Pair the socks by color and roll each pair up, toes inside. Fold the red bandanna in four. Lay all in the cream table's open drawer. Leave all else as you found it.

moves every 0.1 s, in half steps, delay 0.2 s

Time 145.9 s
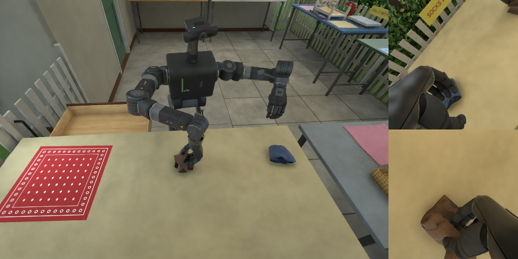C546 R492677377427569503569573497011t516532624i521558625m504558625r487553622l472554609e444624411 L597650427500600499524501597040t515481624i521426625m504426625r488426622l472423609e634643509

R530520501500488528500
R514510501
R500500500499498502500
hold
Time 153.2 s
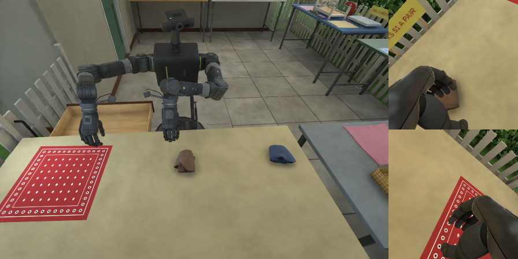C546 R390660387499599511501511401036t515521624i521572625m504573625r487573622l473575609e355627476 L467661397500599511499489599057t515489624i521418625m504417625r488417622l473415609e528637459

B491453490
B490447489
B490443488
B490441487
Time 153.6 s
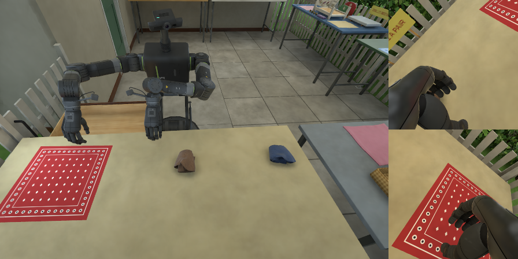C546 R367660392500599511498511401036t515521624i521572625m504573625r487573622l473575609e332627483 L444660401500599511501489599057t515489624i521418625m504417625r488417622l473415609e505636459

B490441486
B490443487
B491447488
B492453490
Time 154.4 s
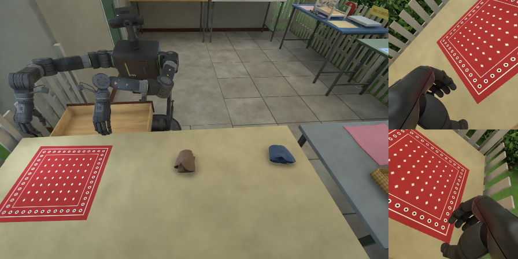C546 R309660405501599511491511401036t515521624i521572625m504573625r487573622l473575609e283627497 L387660408501599511508489599057t515489624i521418625m504417625r488417622l473415609e454636462

hold
hold
hold
hold
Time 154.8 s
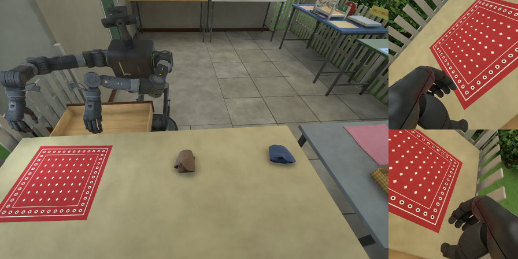C546 R303660407501599511491511401036t515521624i521572625m504573625r487573622l473575609e279627499 L381660410501599511509489599057t515489624i521418625m504417625r488417622l473415609e450637463

hold
hold
hold
hold
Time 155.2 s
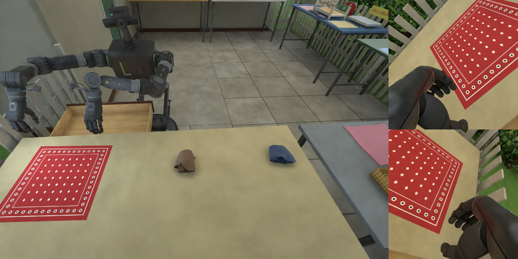C546 R303660407501599511491511401036t515521624i521572625m504573625r487573622l473575609e279627499 L381660410501599511509489599057t515489624i521418625m504417625r488417622l473415609e450636463

R507532488t500496500i500504500m500503500r500504500l500504500 L508532490
R510568474t500491500i500510500m500509500r500510500l500508500 L511568477
R515588467500498500500t500490500i500510500m500509500r500510500 L515590467
R515582467 L516584470499498502500
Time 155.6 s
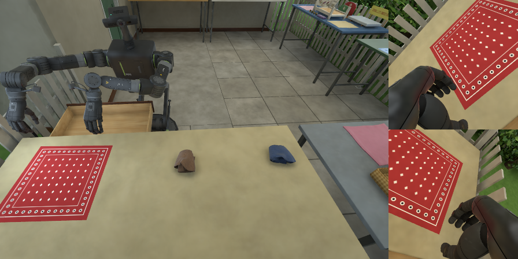C546 R304664406501599511491511401040t515519625i521575625m504575626r487575622l473577609e280630497 L382664408501599510509489599057t515489624i521418625m504417625r488417622l473415609e451640463

R512572475i500502500l500503500 L513572477
R511558483e513520484 L511558483
R506540491l500502500 L507542492
R503526499 L504528500e501510503
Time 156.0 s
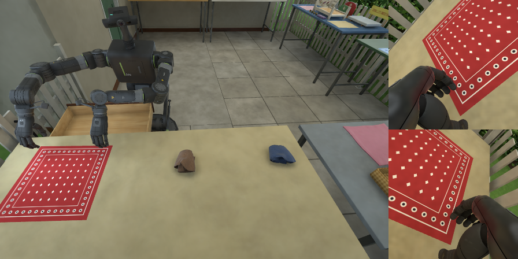C546 R306681399501599511492511401057t515511625i521583625m504582626r487583622l473584609e283636493 L385681402501599511508489599057t515489624i521418625m504417625r488417622l473415609e452649463

R501520503 L501518503
R503518503 L501518503
R501512503 L501514503
L502504501
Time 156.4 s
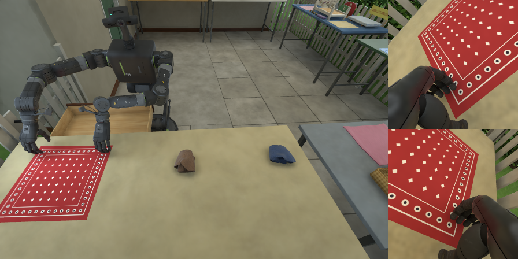C546 R307688398501599511492511401057t515511624i521583625m504582626r487583622l473585609e283638493 L385688401501599510508490599057t515489624i521418625m504417625r488417622l473415609e453651464

hold
Rm500501500
hold
Rm501502500 Li500499501
Ri500501500 Lm500499501
hold
Rm500501500
L501502503
hold
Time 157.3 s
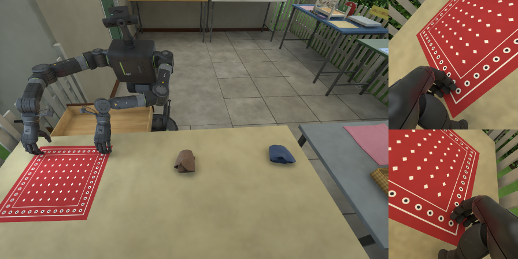C546 R307689398501599510492510401058t515510624i521583625m504583625r487583622l473585609e283638493 L385689401501600510508490599057t515489624i521418626m504417626r488417622l473415609e453652464

Li500498500
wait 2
R501500520 L500502526500500500500i501498499
R500500539499500502500 L498502549m500500499
R497500551m499500501 L499502562500500500500
R497500551i500499500m499499501 L499502562i500501500
R498500549500500500500 L497500561500500500500
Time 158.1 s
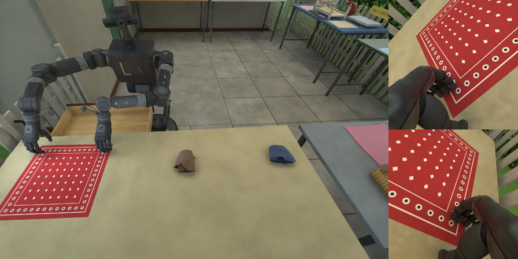C546 R306689403500600509492509401059t515510624i521584625m504584625r487583622l473585609e279638498 L385689407501600509508491599058t515489624i522416625m504417625r488417622l473415609e456654464

R498502549498500499500i500499500 L497502561500500500500i499502501m500500501
R496504552494500500500m500499500 L495504561493500502500i499502501e516510502
R496506554485500500500 L498506559485500500500
R497510557475500503500 L498510559476500501500i500503500
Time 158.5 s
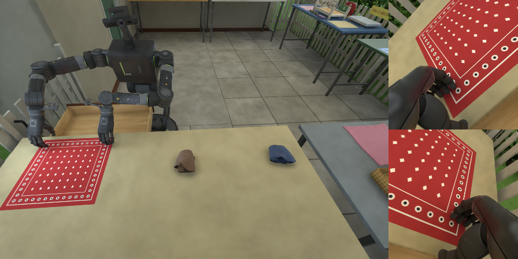C546 R306689412500600507492507401058t515510624i521583625m503584626r487583622l473585609e273639507 L383689419500600507508493599058t515489624i521415625m504417625r488417622l473415609e460657465

R497512557469500503500m500499500 L499512558469500503500m500501500
R498512553464500503500 L499514551464500503500
R499510545464500503500m501498500 L498512542464500503500i500499500
R502508529462500502500 L500508528464500503500
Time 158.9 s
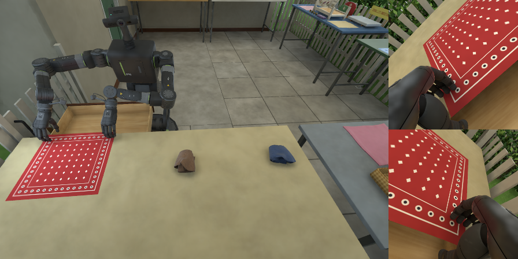C546 R304691423498599487492487401058t515510624i521583625m504584625r487583622l473585609e265641523 L383691430499599487508513599057t515489624i521418626m504416625r488417622l473415609e464661467

R502504516462500502500 L503504514464500503500m501502500e505508504
R503504508462498502500 L503504508462500502500m500501500e503506503
R504504506462498502500m500501500 L502506505462500504500
R502510505464500503500 L500510504464500505500
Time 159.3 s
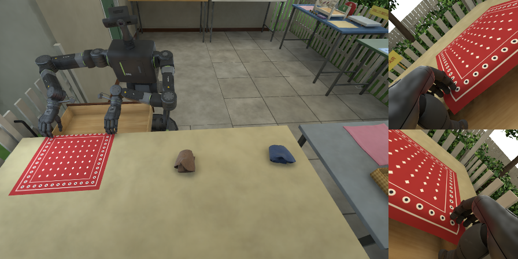C546 R304693427496591458492458410057t515510624i521583625m504582625r487583622l473585609e263643533 L382693434497591458507542590057t515489624i521417626m504418625r488417622l473415609e465664468

R501512503462500504500 L501512503464500503500m500499500
R502512501462500504500 L501514503462500502500e490514503
R503512499462500502500 L500514500462500502500
R504508491469500503500 L502510490471500503500
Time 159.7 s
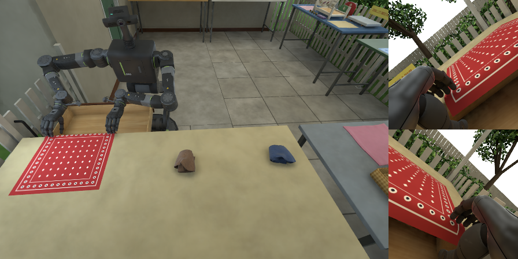C546 R304695426495578438494438422058t515510624i521583625m504583625r487583622l473585609e263647535 L382694433495578438506562578057t515489624i521417626m504417625r488417622l473415609e464668469

R506504481477500504500e506514474 L504506480478500502500
R507500472482500502500e507514471 L505504472482500502500
R504498469485500500500 L505500472487500501500
R503500482 L503498482493500502500
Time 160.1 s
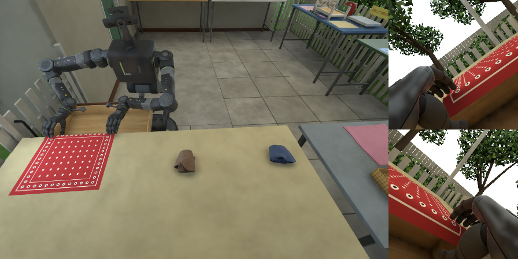C546 R304696422493563423495422437058t515510624i521583625m504583625r487583622l473585609e264651530 L382696429494563422505578563057t515489624i521417626m504417625r488417622l473415609e463669469

R502496494497500501500
hold
hold
R502498501
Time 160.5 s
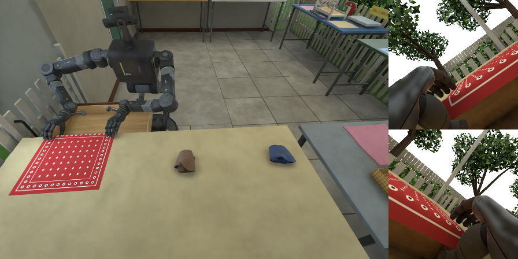C546 R304696419493560421495420440058t515510624i521583625m504583625r487583622l473585609e265653528 L382696426494560420505580560057t515489624i521417626m504417625r488417622l473415609e464669469

R501496503t500505500i500495500m500495500r500495500l500494500 L501498503t500495500i500505500m500505500r500505500l500505500
R500492504 L500494504
R500490506t500505500i500495500m500495500r500495500l500494500 L499490508t500495500i500505500m500505500r500505500l500504500
R499488508t500504500i500495500m500495500r500495500l500494500 L499488508t500496500i500505500m500505500r500505500l500504500
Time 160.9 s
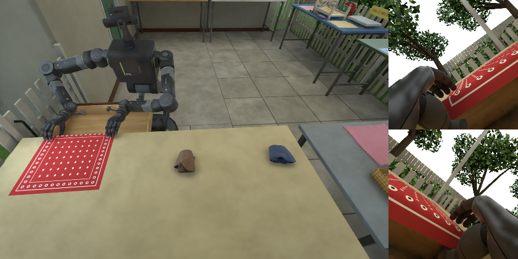C546 R304695420493560421495420440049t515514625i521579625m505579625r487579622l473580609e265652529 L382696427494560421505580560049t515485624i521422626m504421625r488421622l473419609e464669469

R499488508t500504500i500495500m499495500r500494500l500494500 L499488508t500496500i500506500m500505500r500505500l500504500
R501488509t500504500i500495500m499495500r500494500l500494500 L502490507t500496500i500506500m500505500r500506500l500504500
R502490507t500504500i500495500m500495500r500494500l500495500 L502490507t500496500i500506500m500505500r500506500l500504500
R500488506t500504500i500495500m500495500r500494500l500495500 L500490506t500496500i500506500m500505500r500506500l500504500
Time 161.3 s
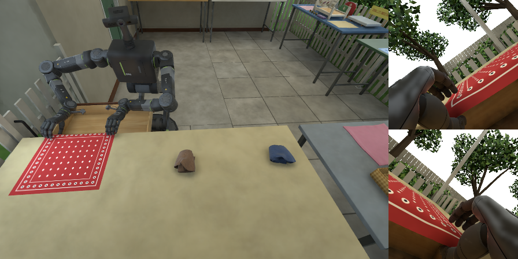C546 R304694421493560421495420440040t515518625i521573625m504573625r487573622l473573609e264651530 L382694428494560421505580560039t515481624i521428626m504426625r488427622l473423609e463669469

R500488506t500505500i500495500m500495500r500494500l500495500 L499490508t500496500i500506500m500505500r500506500l500505500
R499488508t500505500i500495500m500495500r500494500l500495500 L499490508t500496500i500506500m500505500r500506500l500505500
R501490509t500505500i500495500m500495500r500494500l500495500 L499490508t500496500i500506500m500505500r500506500l500505500
R501490509t500505500i500495500m500495500r500494500l500495500 L499488508t500496500i500506500m500505500r500506500l500505500
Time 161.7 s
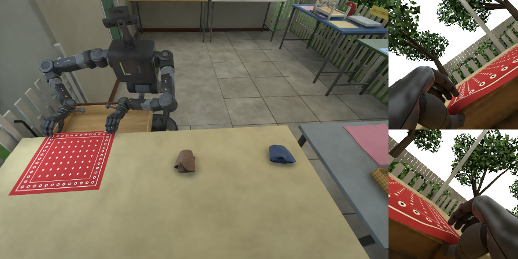C546 R303692422493560421495420440028t515524625i521567625m504567625r487565622l472567609e264650532 L382692429494560421505580560028t515477624i521435626m504433625r488434622l473429609e463669469

R500488506t500505500i500495500m500495500r500494500l500495500 L501488509t500495500i500506500m500505500r500506500l500505500e501508503
R500488506t500505500i500495500m500495500r500494500l500495500 L502490507t500495500i500507500m500505500r500506500l500505500e504514506
R499488508t500505500i500494500m500495500r500494499l500495500 L502492507t500495500i500507500m500505500r500506500l500505500e502512505
R501488509t500506500i500494500m500495500r500494499l500495500 L500490506t500495500i500507499m500505500r500506499l500505500
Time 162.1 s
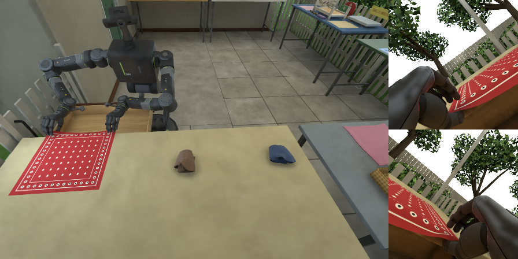C546 R303690423493560421495420440016t515530625i521561626m504561625r487558622l472561609e263649533 L381690431494561421505580560016t515471624i521443626m504439625r488442622l472435609e463670470

Rt500506500i500494500m500495500r500494500l500495500 L500490506t500495500i500507499m500505500r500506499l500505500
R501494503t500506500i500494500m500494500r500495500l500495500 L500494504t500495500i500506499m500505500r500506500l500505500
Rt500506500i500494500m500494500r500495500l501495500 Lt500495500m500505500l500505500
Rt499506500i500493499m500494500l501495500 Lt500495500m500506500r500504500l500506500
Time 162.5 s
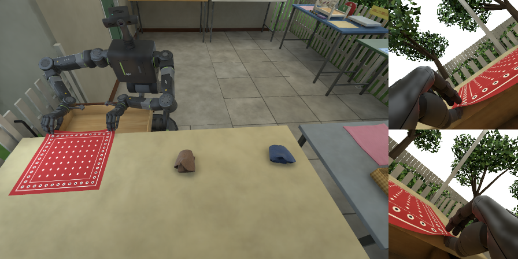C546 R303689424493560421495420440003t516537625i521554626m504554626r487551622l472554609e263648534 L381689432494560421505580560002t515465624i521451625m504445626r488449622l472442609e463670470

R501498503t499506500m500494500 Lt500494500m500506500l500506500
Rt500508499 Lt500493499i500503499m500506499l500506500
Rt500507499i500498499m500498499l500499500 Lt500495499i500502499m500502499
Rt501509497i499495498m501497498 Lt500490497i499506498m500503498
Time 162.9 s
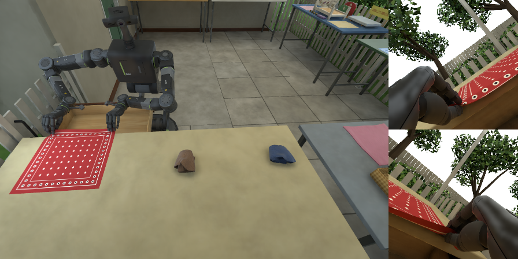C546 R303689424493560421495420440000t515539626i521551626m504549627r487547622l473549609e263648535 L381689432494560421505580560000t515464626i521450626m504451626r488453622l472449610e463670470

Rt501510497i499494498 Lt500489497
Ri499493498
Rt501509497m500496498
hold
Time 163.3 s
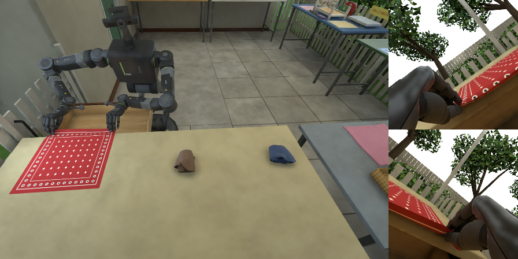C546 R303689424493560421495420440000t515540626i521551626m504549627r487547622l473549609e263648535 L381689432494560421505580560000t515463626i521450626m503451626r488453622l472451609e463670470

hold
R504496501
hold
hold
hold
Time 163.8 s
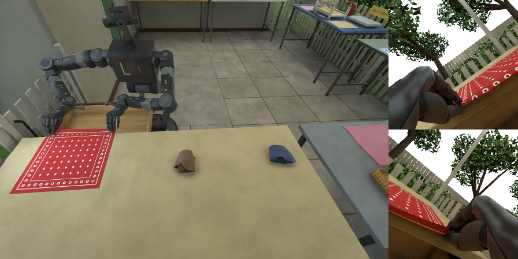C546 R303689424493560421495420440000t515539626i521550626m504549626r487547622l473549609e263648535 L381689432494560421505580560000t515463626i521450626m503451626r488453622l472451609e463670470

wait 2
R502492501 L502494501
R503476499509500499500 L503478499507500498500
R501458496518500498500 L501458496518500498500
R501442496522500498500 L501442496524500499500
R503436499527500498500 L503436497526500500500e501462487
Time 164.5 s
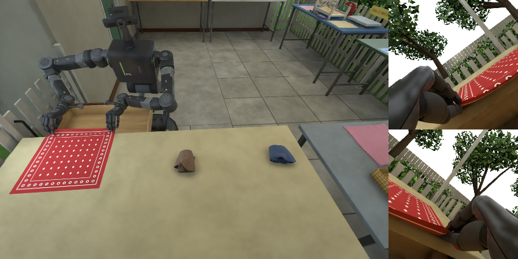C546 R303685424493565424494424435000t515539626i521550626m504549626r487547622l473549609e263646536 L381685431494565424505576565000t515463626i521450626m503451626r488453622l472451609e463668469

R502430501529500498500 L503432499529500498500e497456486
R502426501531500497500 L502426501529500497500e491454486
R502422501534500496500 L501422503532500495500e484456485
R504424501534498496500 L501424503534500496500e479456487
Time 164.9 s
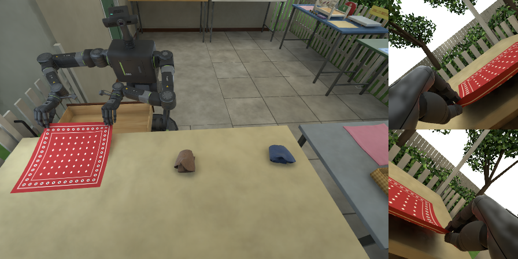C546 R303672424494579439493439421000t515539626i521550626m504549626r487547622l473549609e262641537 L381672431495579439506561579000t515463626i521449626m503451626r488453622l472451609e463660466

R504426501536498497500 L500426500535500499500e479450487
R504432501536500497500 L500432500535500499500e485432490
R504434501536500497500 L502432501536500497500e491414490
R502434501536500497500 L503432499534500496500e493406495
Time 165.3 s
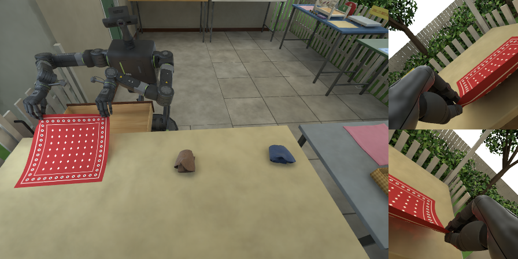C546 R303658424497592461492461408000t515539626i521550626m504549626r487547622l473549609e263637531 L381658432497592461507539592000t515463626i521449626m503451626r488453622l472451609e459649464

R502436501536500497500 L502436501534500496500e494408500
R503434499533500498500 L502436501533500498500e493410506
R504456501524498499500t501510497 L501454503524500499500e495438507
R504478501
